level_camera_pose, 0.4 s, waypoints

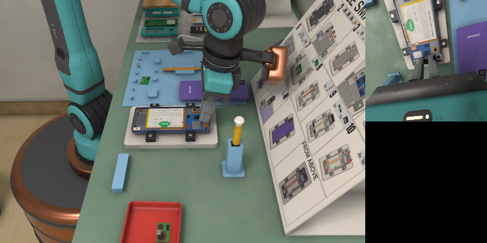R 30 463 552, -21 98 1, 1 0 100, 13. Camera 1364, -2 66 75, 100 3 0
R508616388479598501501500600013

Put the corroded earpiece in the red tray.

R506612388499600500502500600012
